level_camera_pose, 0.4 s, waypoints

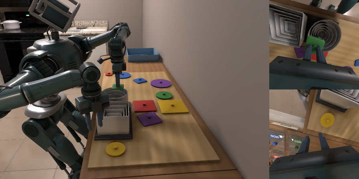R -151 441 639, 0 100 0, 83 0 55, 32. L -90 422 990, -1 100 1, -6 -1 100, 16. Base. Camera 625, 0 42 91, 100 0 0
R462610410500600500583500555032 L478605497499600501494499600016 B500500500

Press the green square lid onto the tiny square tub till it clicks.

L475602471500600500489500599008
